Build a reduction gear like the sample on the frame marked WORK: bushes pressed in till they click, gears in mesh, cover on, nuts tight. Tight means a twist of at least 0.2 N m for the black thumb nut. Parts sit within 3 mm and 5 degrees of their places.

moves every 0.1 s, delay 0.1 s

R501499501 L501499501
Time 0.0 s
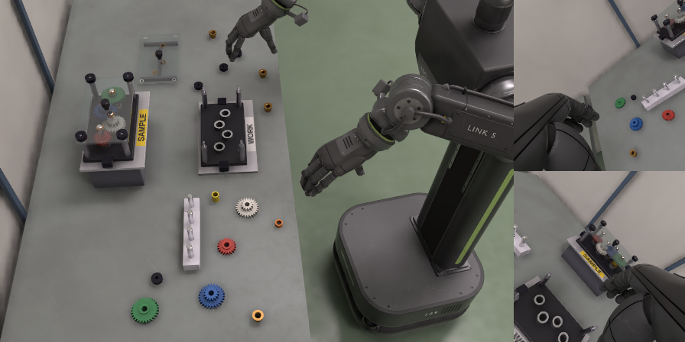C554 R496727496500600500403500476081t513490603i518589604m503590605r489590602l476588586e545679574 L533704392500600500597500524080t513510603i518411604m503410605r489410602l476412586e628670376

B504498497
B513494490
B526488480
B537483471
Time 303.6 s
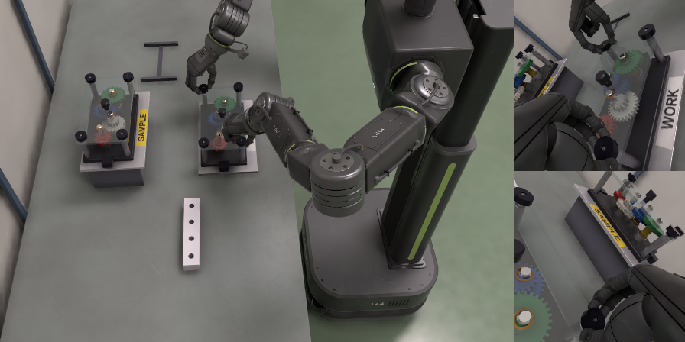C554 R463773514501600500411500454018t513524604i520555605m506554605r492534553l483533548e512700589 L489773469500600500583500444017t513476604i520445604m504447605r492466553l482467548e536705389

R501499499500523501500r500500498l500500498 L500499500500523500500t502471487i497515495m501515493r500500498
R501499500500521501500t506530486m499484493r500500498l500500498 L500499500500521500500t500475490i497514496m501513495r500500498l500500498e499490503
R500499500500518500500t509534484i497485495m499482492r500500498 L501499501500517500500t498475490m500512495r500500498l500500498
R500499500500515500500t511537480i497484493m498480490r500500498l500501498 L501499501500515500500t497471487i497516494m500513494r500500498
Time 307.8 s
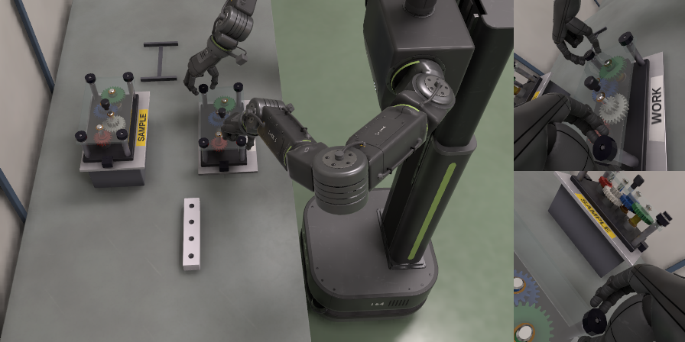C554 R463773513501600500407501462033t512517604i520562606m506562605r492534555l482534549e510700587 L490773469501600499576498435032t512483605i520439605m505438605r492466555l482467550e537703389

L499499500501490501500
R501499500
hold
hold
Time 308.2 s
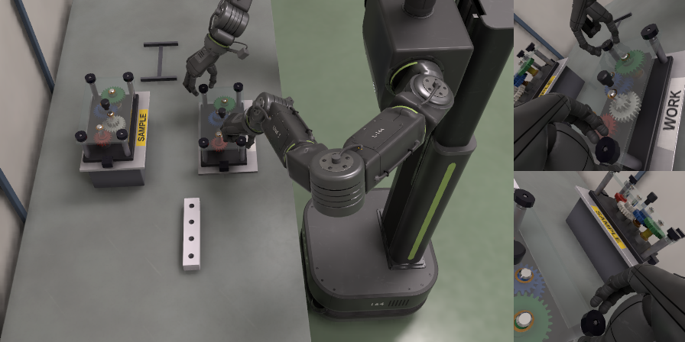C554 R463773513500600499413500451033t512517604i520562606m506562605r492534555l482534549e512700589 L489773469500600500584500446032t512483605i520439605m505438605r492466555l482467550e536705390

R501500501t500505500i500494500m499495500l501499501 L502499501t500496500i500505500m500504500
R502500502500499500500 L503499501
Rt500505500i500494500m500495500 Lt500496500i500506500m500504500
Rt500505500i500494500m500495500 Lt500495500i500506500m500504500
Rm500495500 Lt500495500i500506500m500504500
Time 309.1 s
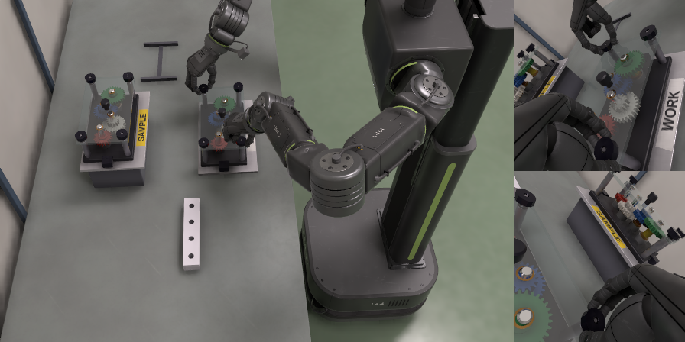C554 R463773514500600499413500451018t513523604i520554605m505554605r492534554l482533549e512700590 L489773469500600500584500446020t513478605i520445606m505446606r492466555l482467550e536705390

R502499500500510500500t503530487l501500498 L501500500500512500500t503472489i498517494m500511494
R502499499500514500500i497483494m499486494r500500498l501500498 L501500500500520500500t503474490r500500497l501500498
R501499499500517500500r500500498 L501500500500525500500t502474490l501500498
R501499500500516500500r500500498l500500498 L501499501500527500500t501473489i496516494m500511495r500500498
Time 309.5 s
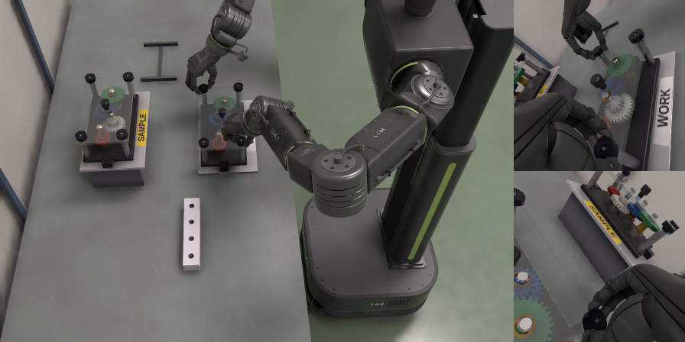C554 R463773514501600499408500461017t510524604i520553605m504554605r492534552l483533547e511701589 L489773469500600500575500434017t515476604i522446606m505447604r492466553l482467548e537704389

R501499500500514501500 L502499501500526500500t500470487i495518493m500512495r500500498l500500498e499489503
R501499500501512501500t508530487r500500498l500500498 L502499501500521500500t499467485i495521492m500514494r500500498l500500498
R501499500501511500500t510533484i497483493m500484492r500500498 L502499501500517501500t498466483i497522491r500500498
R501499500500509500500t511534483i497483493m499483492l500501498 L502499501500513501500i498523491r500500498l500500498
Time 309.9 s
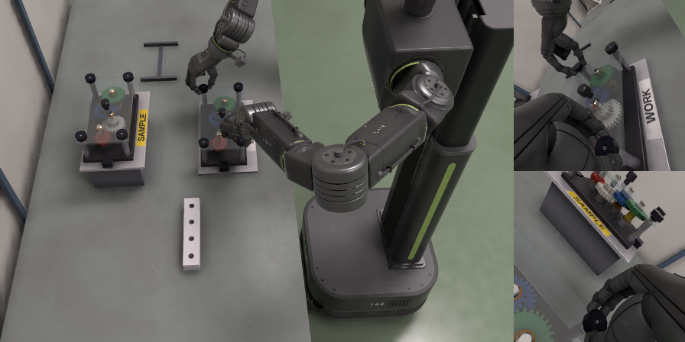C554 R463773513500600499403500476017t508524604i520552605m505555605r492534550l482533545e510701587 L489773469500600500555500416017t519475604i518445606m505447604r492466551l482467546e537701390

R501499500500507500500r500501498 L502499501500511500500t495467483m499514493r500500498
R501499500500507500500t512534483 L501499501500509500500i494517492m499516492r500499498l500499498
R500499500500507500500e497497492 L500499500500508500500
R500499500500507500500 L500500499500507500500t495467484i497519492
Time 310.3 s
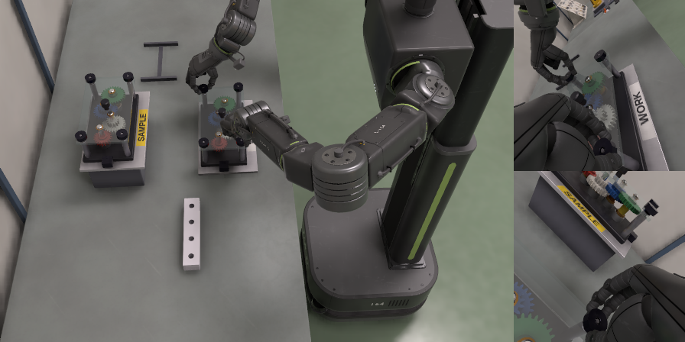C554 R463773513500600499401500486016t507525603i521552605m503554605r492534548l482534543e509701584 L490773469500600500543500410015t518475604i521448605m506446605r492465548l482466544e536702390

R501499500500506500500t514534483i496482492r500501499l500501499 L500499500500506500500t494467483i496517493r500499499l500499499
R501499500500505500500
R500499499500504500500
R500499499500504500500
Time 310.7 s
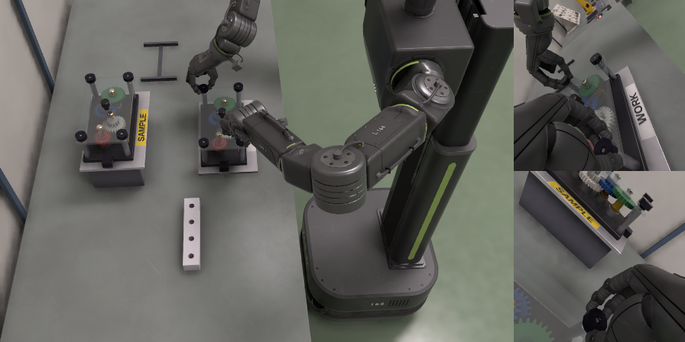C554 R463773513500600499400500491015t507525603i522552605m502554605r492535547l482535543e508700583 L489773469500600500539500408016t519475604i521448605m507446605r492465547l482465543e536703390

R500499499500504500500 L501499500500501500500t492466483m498515492r499499500
Rt515534483i495481492r499501500
hold
Rt516534482
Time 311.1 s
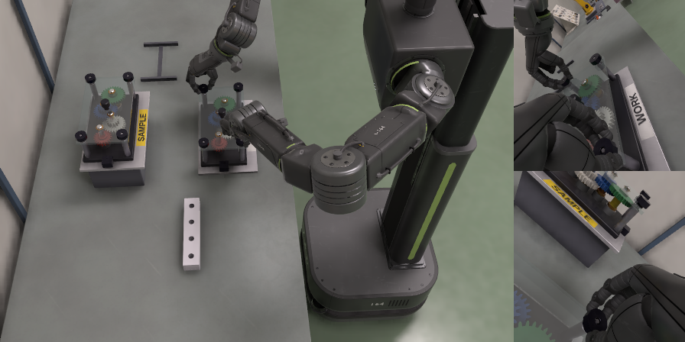C554 R463773513500600499400500494016t507525604i520552605m502554605r492536547l482535542e508701583 L490773469500600500539500408015t519475604i522448605m506446604r491464547l482465543e536703390

R501499500 Lt491467483i496516494
hold
Ri500480491m502487493
Rt509519494i501489497m501493497 Lt495482494i498508497m499508497
R501499498500502500500t499500500i501500500m499500500 L500499499500502500500t501500500i499500500m500501500
Rt499499500i501500500m499501500 L500499499500503500500t500501500i500499500m500499500
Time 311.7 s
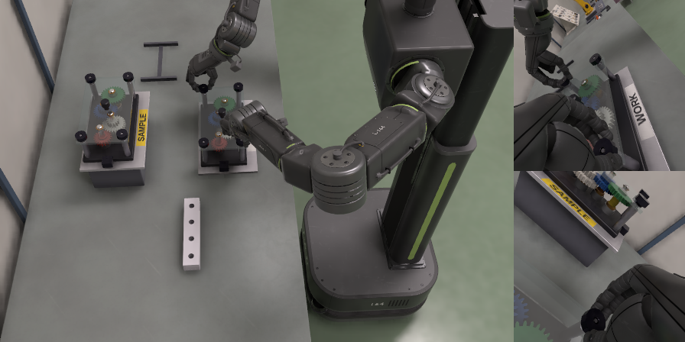C554 R463773514500600499400500494017t509524604i516555606m504552605r491536547l482535542e508701583 L490773469500600500539500408016t518475604i522448605m506446604r491464547l482465543e536703390

R501499498500503500500t500498500i499501500m499501500 L500500499500503500500t499501500i500499500m501498500
R502499499i499502500m500502500 Lt498501500i500499500m501498500
Rt502498500i499503500m500502500 Lt498502500i500498500m500497500
Rt503494500i501507500m501508500r500499503l500499503 L502500500500501501500t496507499i500492499m500492500r500502502l500500502
